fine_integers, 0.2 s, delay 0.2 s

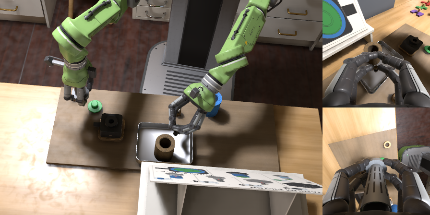R 602 -336 928, 0 0 -100, -100 7 0, 28, tips 19 -21 145, 18 23 145, -18 21 145, -18 -22 145. L 651 -44 908, 64 -48 -60, -60 -80 0, 0, tips 19 6 142, 18 -3 140, -18 -13 145, -18 13 145. Camera 1272 -71 2021, -52 -2 -85, -16 99 7
60232,-33613,92832,21370,-23024,11,2790,1911,-2120,14520,1842,2270,14514,-1842,2144,14518,-1842,-2237,14508,65142,-4425,90767,24468,-8204,12184,0,1870,619,14226,1842,-285,14022,-1842,-1280,14470,-1842,1282,14456

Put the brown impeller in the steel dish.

60254,-33602,92830,21368,-23019,25,1322,1721,1004,12911,2342,-2229,11714,-1342,-2054,12016,-1342,2062,11908,65202,-3190,87037,24543,-8111,12217,0,1870,-1581,12826,1842,2615,12022,-1842,2820,11670,-1842,-2819,11656
